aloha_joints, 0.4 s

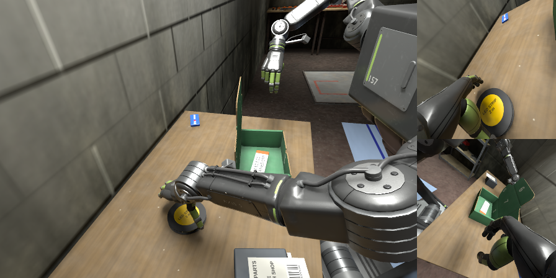R joints 33 119 -60 123 145 -47 -88, 251 -385 975, 0 1 -100, 38 92 1, 34, tips 15 22 124, 24 71 125, 7 72 125, -10 40 66, -22 39 60. L joints 76 26 -100 64 101 -35 -25, 598 87 832, 0 0 -100, -57 82 0, 96, tips 14 26 114, 21 -120 115, 4 -121 116, -13 -122 112, -28 -115 94. Torso joints 443. Base. Camera 507 516 1356, 3 -83 -56, -100 1 -6
[1.334, 0.459, -1.748, 1.122, 1.765, -0.613, -0.439, 1.00, 0.014, 0.026, 0.114, 0.021, -0.120, 0.115, 0.004, -0.121, 0.116, -0.013, -0.122, 0.112, -0.028, -0.115, 0.094, 0.576, 2.081, -1.054, 2.152, 2.536, -0.812, -1.542, 0.36, 0.015, 0.022, 0.124, 0.024, 0.071, 0.125, 0.007, 0.072, 0.125, -0.010, 0.040, 0.066, -0.022, 0.039, 0.060, 0.443, 0.000, 0.000, 0.000]

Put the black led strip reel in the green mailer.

[1.297, 0.445, -1.737, 1.087, 1.767, -0.598, -0.472, 1.00, 0.015, 0.027, 0.114, 0.021, -0.120, 0.115, 0.004, -0.121, 0.116, -0.013, -0.122, 0.112, -0.029, -0.118, 0.091, 0.576, 2.080, -1.055, 2.152, 2.535, -0.811, -1.542, 0.36, 0.015, 0.022, 0.124, 0.024, 0.071, 0.125, 0.007, 0.072, 0.125, -0.010, 0.041, 0.066, -0.021, 0.039, 0.059, 0.443, 0.000, 0.000, 0.000]
